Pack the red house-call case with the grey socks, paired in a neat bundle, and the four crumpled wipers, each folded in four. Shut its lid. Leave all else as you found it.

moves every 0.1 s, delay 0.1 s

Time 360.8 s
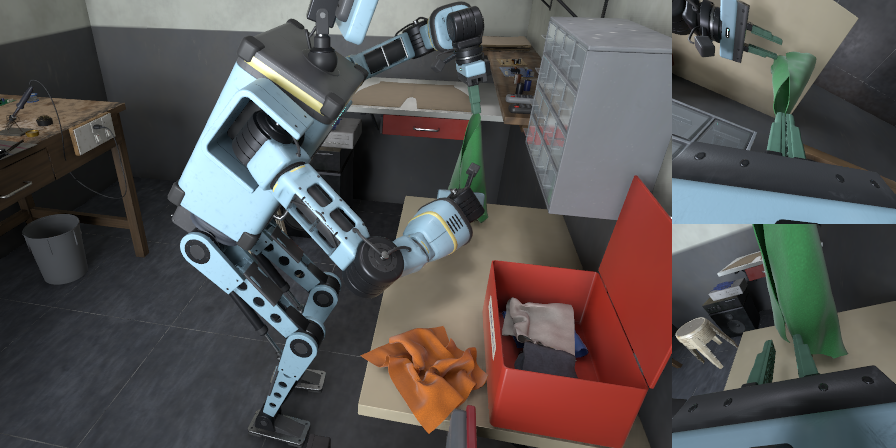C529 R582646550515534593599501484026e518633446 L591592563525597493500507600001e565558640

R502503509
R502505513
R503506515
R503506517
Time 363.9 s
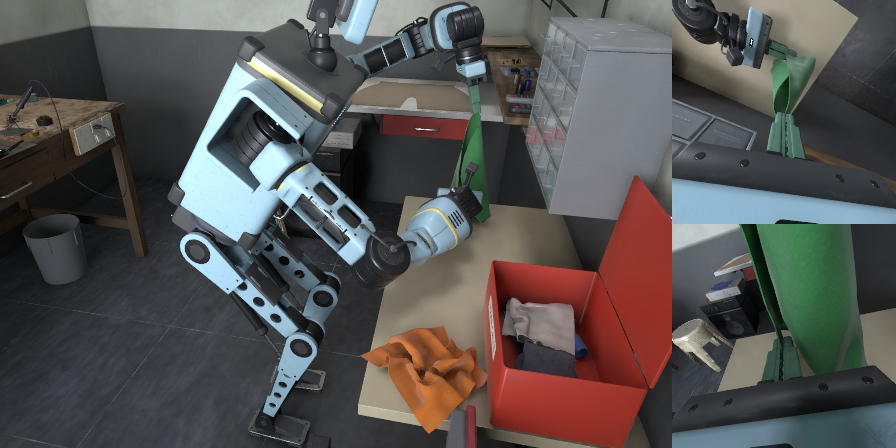C529 R584650561515534593599501484002e523635455 L591592563525597493500507600001e565558640

hold
hold
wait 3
R497498494498500500500 L498500500498497502500
R494496486496500501500 L497501501495495503500
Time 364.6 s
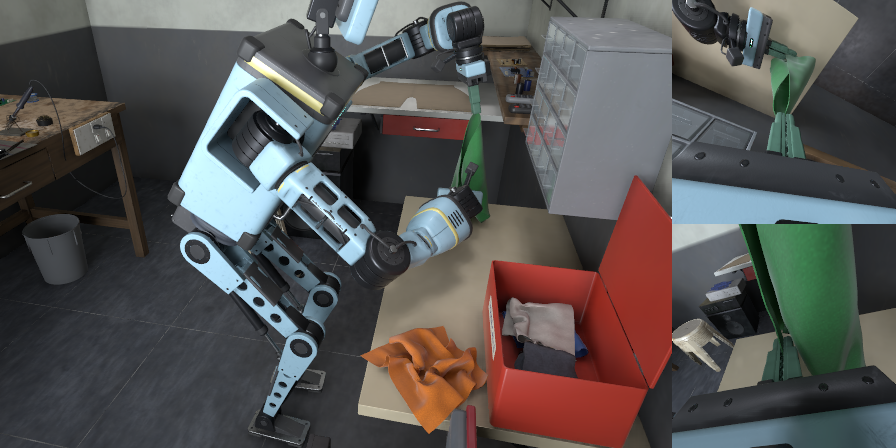C529 R584650560515534593599501484002e522634454 L591592563524597493500507600001e564558641

R492494479493500501500 L495502501493493505500
R490493475492500501500 L494503501491491506500
R489492472492501501500 L493503500490490506500
R488492472491500502500 L493503501490490506500e495505513
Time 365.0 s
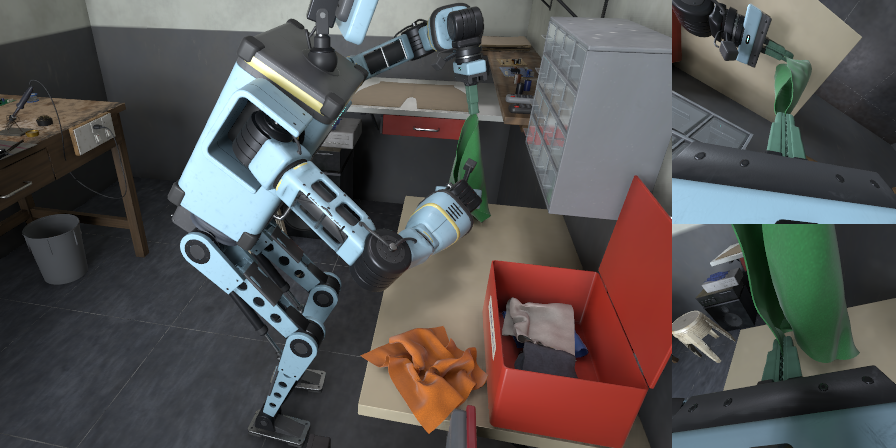C529 R581647551516544589598500483002e521627443 L589593563518597485487518597001e563561645

R488490473491500502500 L493503501491490506500
R489488474491500502500 L492503501492489506500
R488488474490500502500 L492504501493488506500
R488487475490500502500 L492503501493488506500
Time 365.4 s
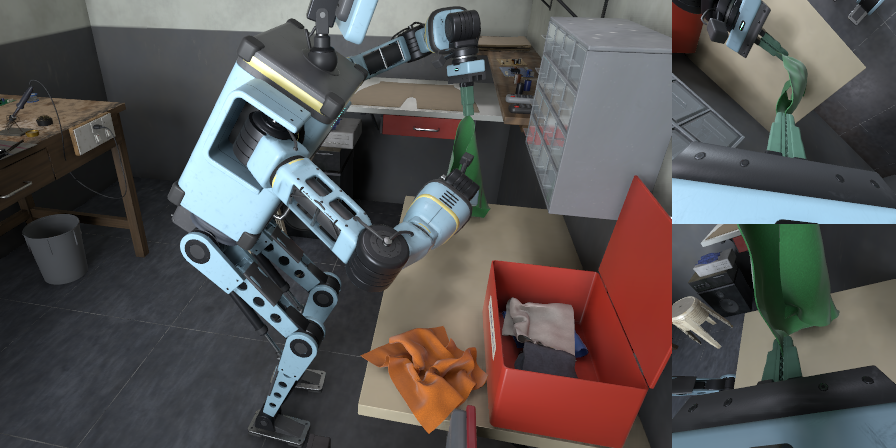C529 R575642539515556582598501482002e519618434 L586595564513596475469528591001e561563650

R488487475490500502500 L491503501494488506500
R489486475491500502500 L491503501494487506500
R489483477491500502500 L492504501494487506500
R489480479490500502500 L492504501494488507500
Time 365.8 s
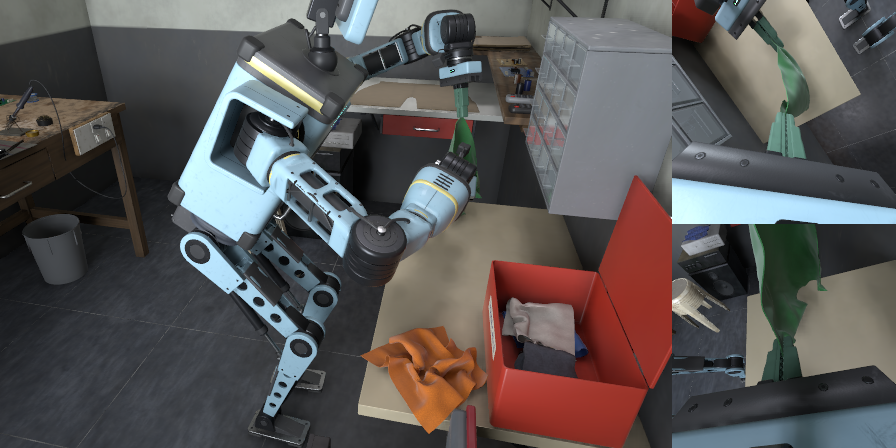C529 R570636528514567573598501481002e516610427 L582596564510594468450533580001e560566655

R490478481489501502500 L491504501494488507500
R490478482490501502500 L491504501495488507500
R490478482490500502500e500474493 L491504500495488507500
R490477482490500502500 L492503500494488507500
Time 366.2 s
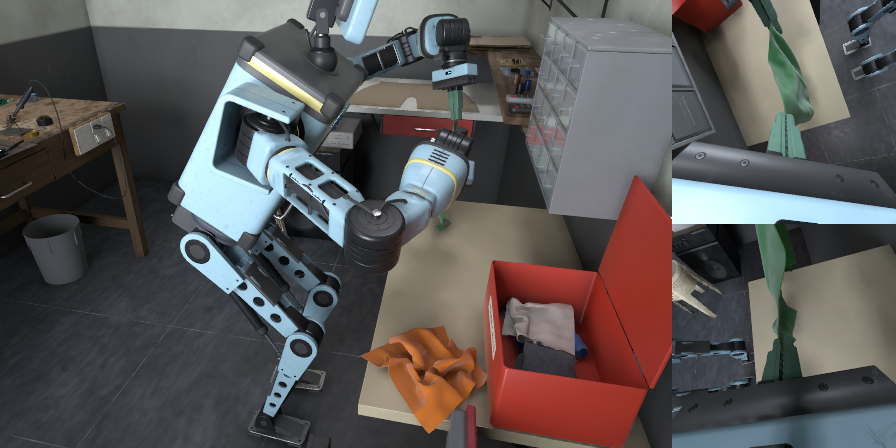C529 R566627520513577562598500480002e516599424 L578598564507592462433532567001e558568658

R491475486490500502500 L492503501494488508500
R491473490490500503500 L491504502495488508500e493502509
R492472492490500503500 L491504501495488508500e493501508
R492471492490501502500 L491503501495488508500
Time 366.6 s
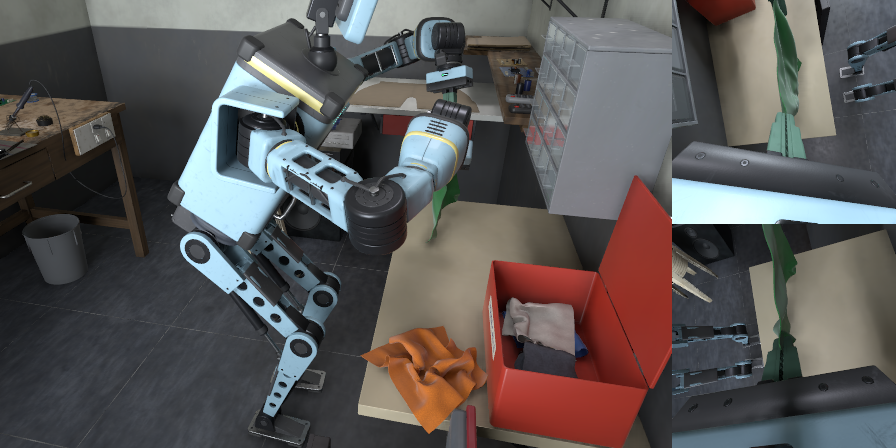C529 R562616514510586550598501480002e519589424 L574599565504590456419529551001e555569662

R492471493490501502500 L491503501495489509500
R492473493490500502500 L492503501495489508500
R494479494492500502500 L494503501496491506500
R496485495495500501500 L495502501498494505500
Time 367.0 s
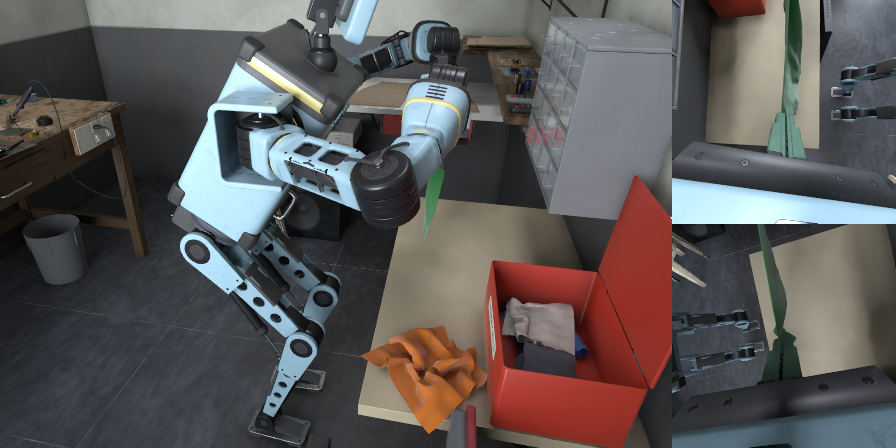C529 R558604511508593537598500479002e522579427 L571601565501587450409521534001e552571666

R498493497497500501500 L498501500499497503500
hold
R500500500 L500500501
hold
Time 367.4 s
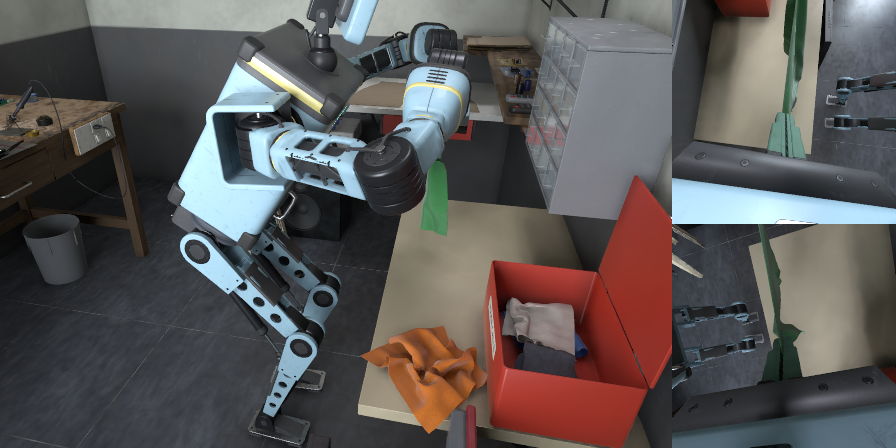C529 R557601510506594533598501479002e522577428 L570601565500586449407519530001e552572666

hold
hold
hold
hold
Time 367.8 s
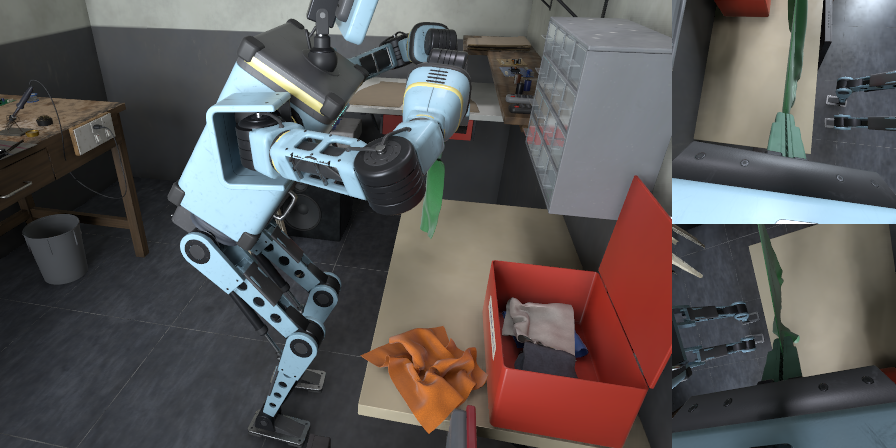C529 R557601510506594533598501479002e522577428 L570601565500586449407519531001e552572666

hold
hold
hold
hold
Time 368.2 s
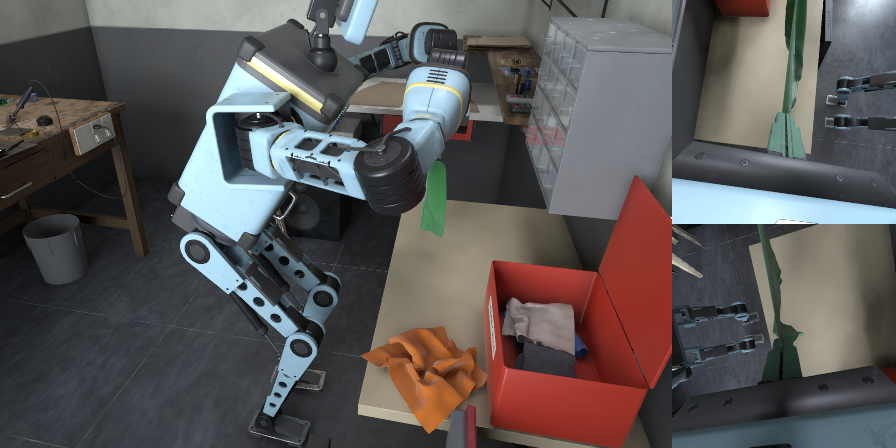C529 R557601510506594533598501479002e522577428 L570601565500586449407519531001e552572666

hold
hold
hold
hold
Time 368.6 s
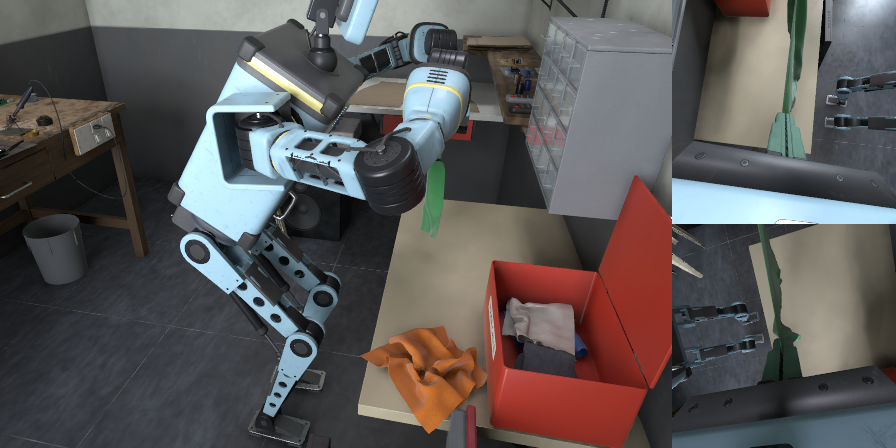C529 R557601510506594533598501479002e522577428 L570601565500586449407519531001e552572666

hold
hold
hold
hold
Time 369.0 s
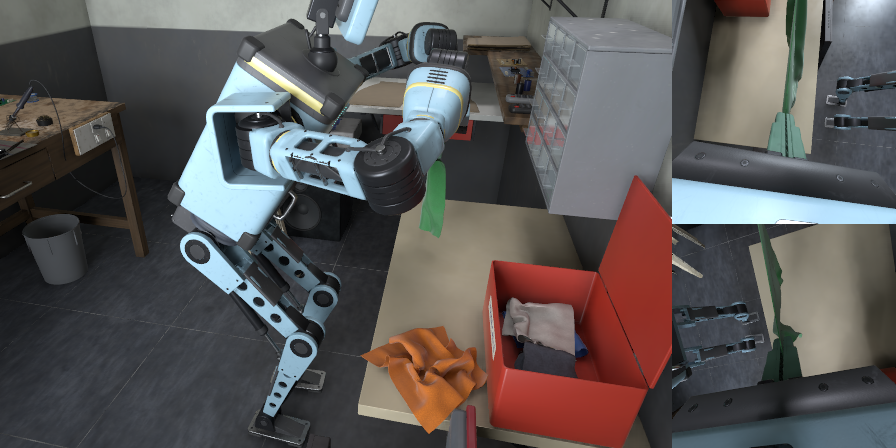C529 R557601510506594533598501479002e522577428 L570601565500586449407519531001e552572666

hold
hold
hold
hold
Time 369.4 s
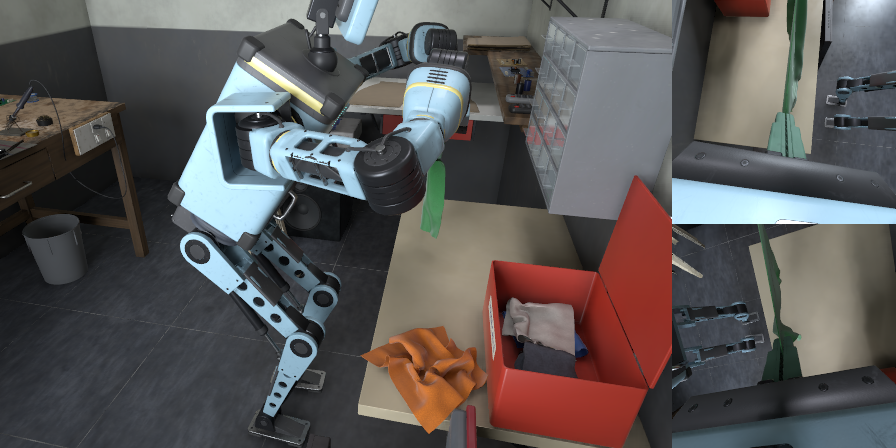C529 R557601510506594533598501479002e522577428 L570601565500586449407519531001e552572666

hold
hold
hold
R494500501498500501500 L495500501501500501500
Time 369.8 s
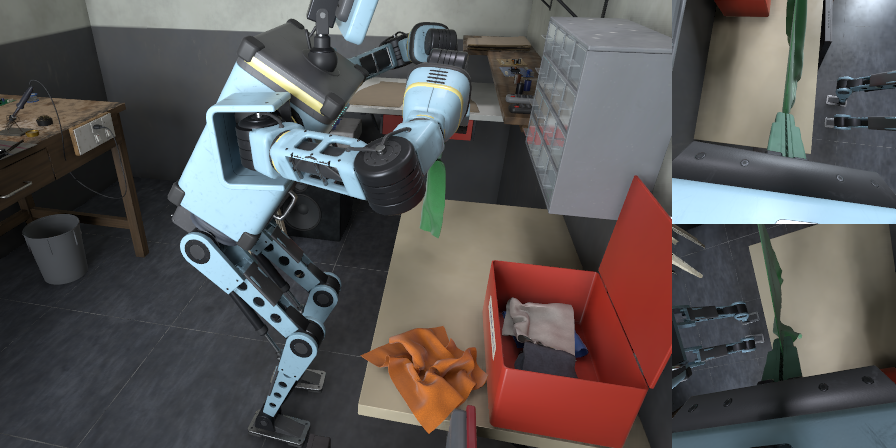C529 R557601510506594533598501479002e522577428 L570601565500586449407519531001e552572666

R488500502496500502500 L489501503501500503500
R482501503493500504500 L482501505502501505500
R478501504491500505500e506486508 L478501505502501506500e498500501
R477501504491499506500 L477501505503501506500e496496504
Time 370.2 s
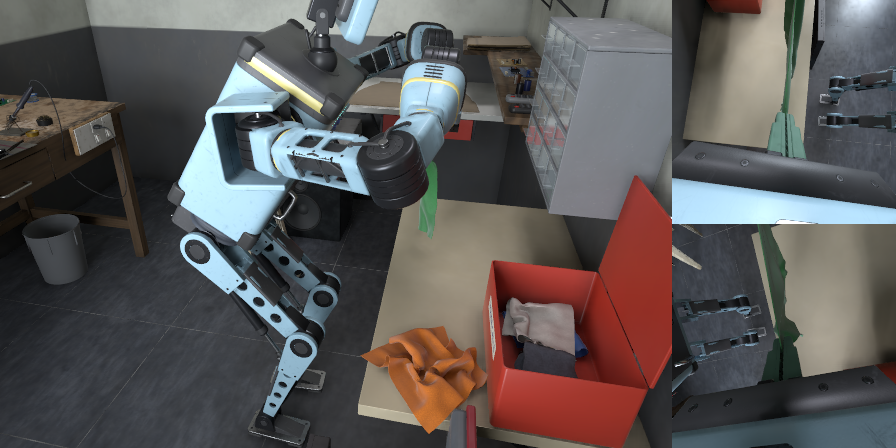C529 R551601512502597525598504478002e524573430 L563601567495587451406512532001e551572667

R476501504491499506500 L476502506503501507500
R476501505491499506500 L476502506503501507500
R476500505491499506500 L477501505502501507500
R476501505491499506500 L477501505502501507500
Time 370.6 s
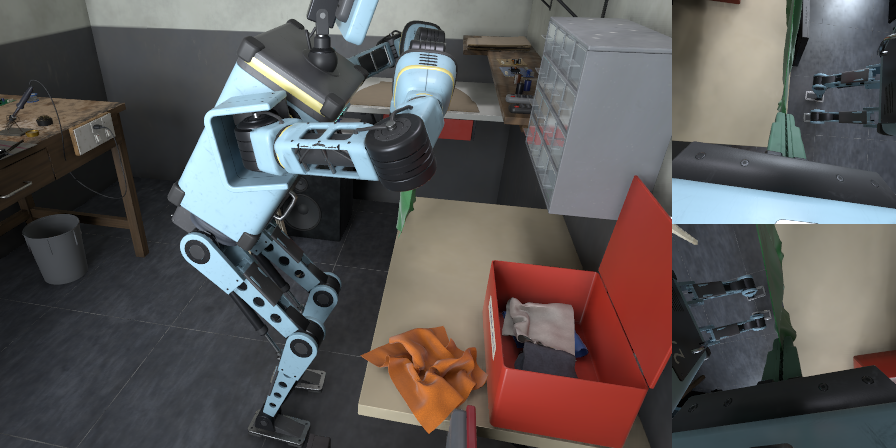C529 R540602514493599511597509479002e528569436 L553602569485588454406502533001e549571669

R477501504491500506500 L477501505502501507500
R481501503492500505500 L481501504502501505500
R487500503495499504500 L487501503502500504500
R494500501 L494500501
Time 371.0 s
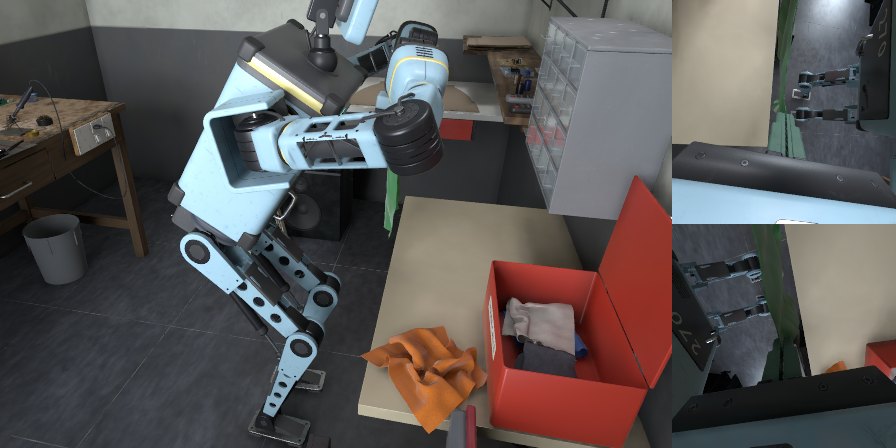C529 R532602515486599500597514479002e531565441 L545602571478588457406493534001e548571670

hold
hold
hold
hold
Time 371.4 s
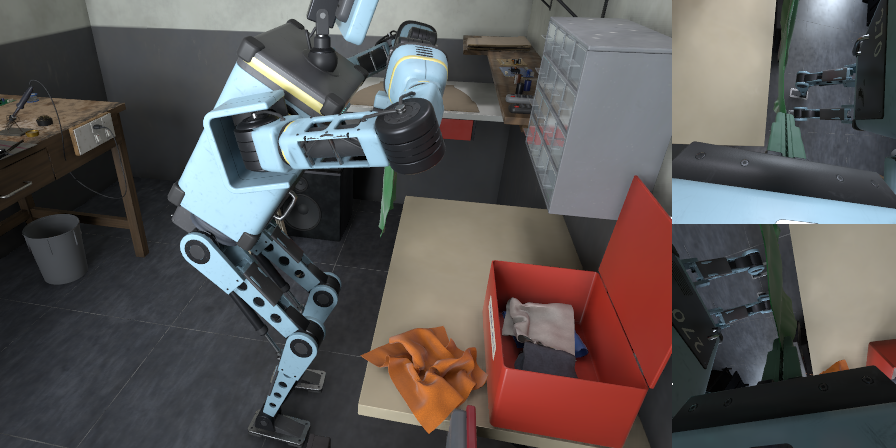C529 R532602515485599500597514479002e531565441 L544602571478588458406492534001e549571669

hold
hold
hold
hold
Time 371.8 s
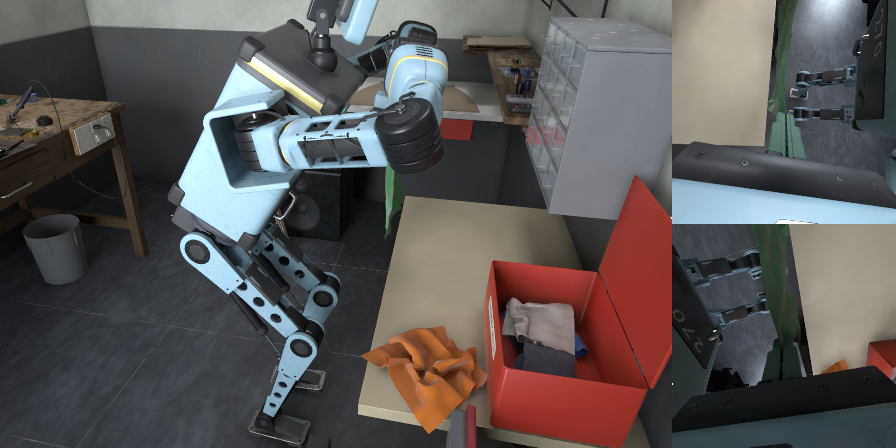C529 R532602515485599500597514479002e531565441 L544602571478588458406492534001e549571669

hold
hold
hold
hold
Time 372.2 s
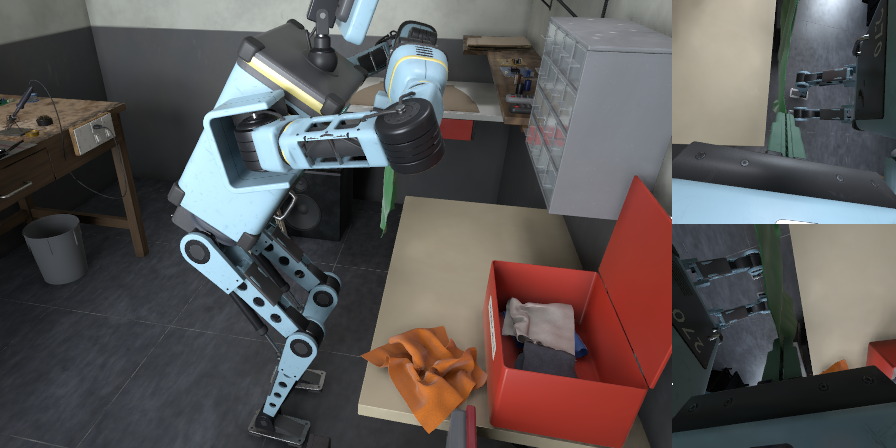C529 R532602515485599500597514479002e531565441 L544602571478588458406492534001e549571669

hold
hold
hold
hold
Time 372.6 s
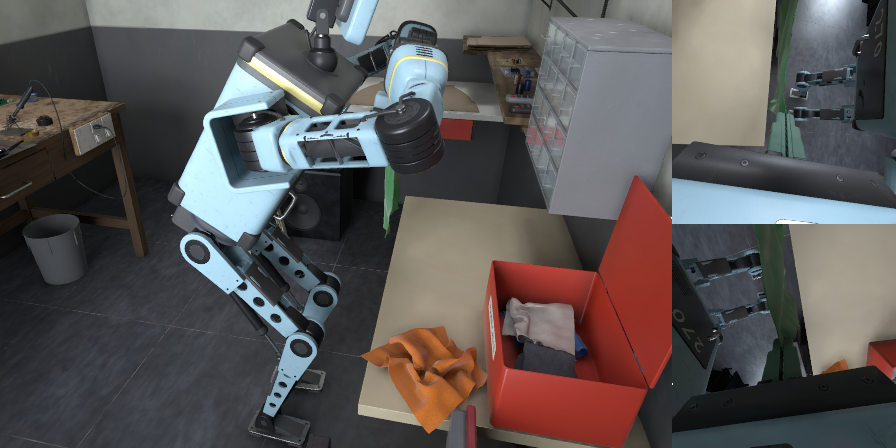C529 R532602515485599500597514479002e531565441 L544602571478588458406492534001e549571669

hold
hold
hold
hold
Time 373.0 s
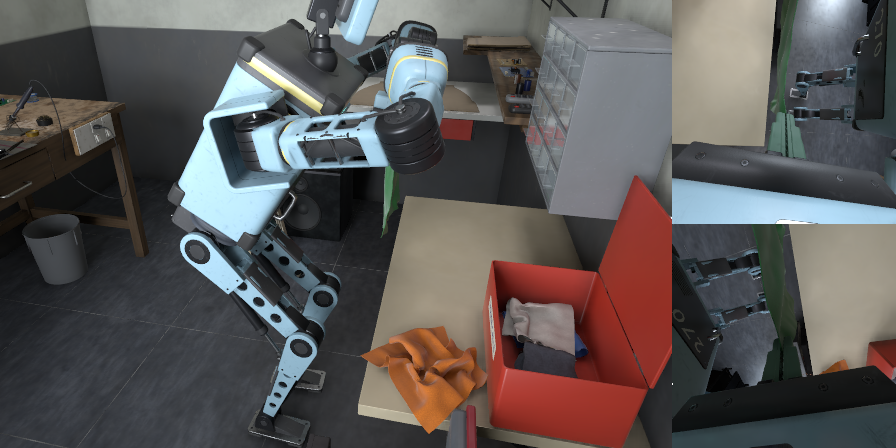C529 R532602515485599500597514479002e531565441 L544602571478588458406492534001e549571669

hold
hold
hold
hold
hold
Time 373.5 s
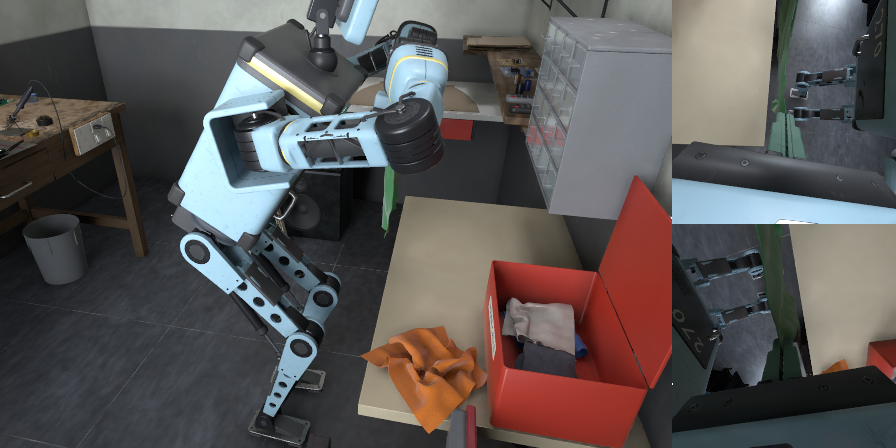C529 R532602515485599500597514479002e531565441 L544602571478588457406492534001e549571669

hold
hold
hold
hold
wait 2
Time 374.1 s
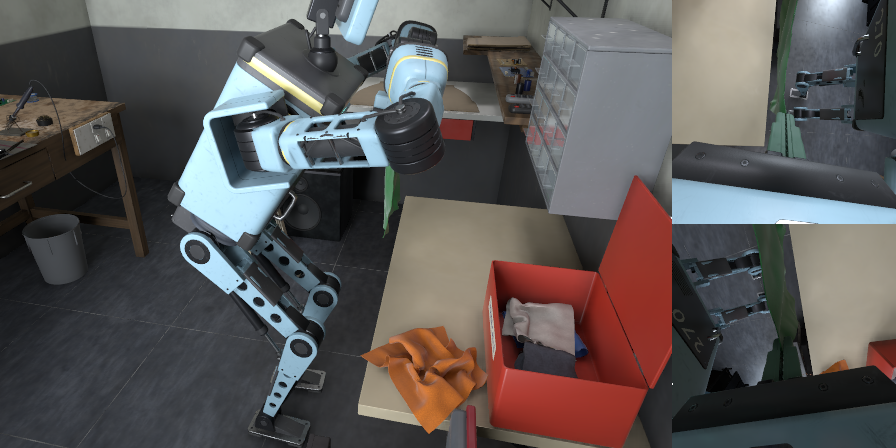C529 R532602515485599500597514479002e531565441 L544602571478588457406492534001e549571669

hold
hold
hold
R499507499 L499507499
